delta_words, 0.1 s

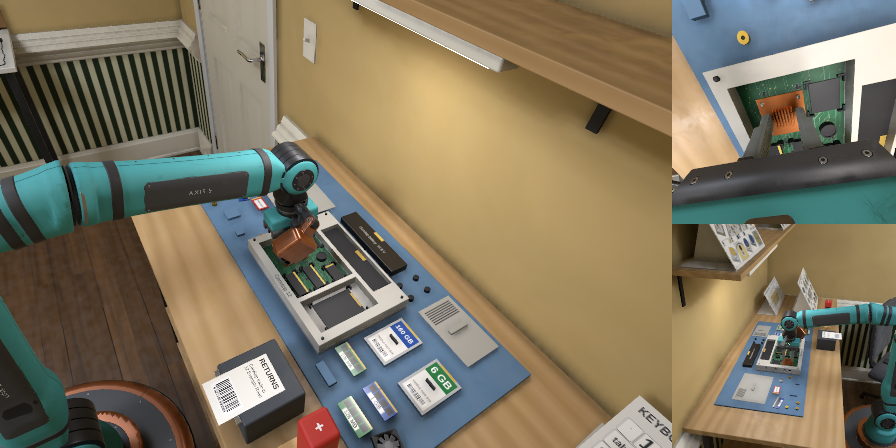R -48 692 671, 0 100 0, 83 0 55, 33. Base. Camera 743, 6 67 74, 100 -8 0

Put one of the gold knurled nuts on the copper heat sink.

R left 18 up 25 away 14 ccw 7 close 3
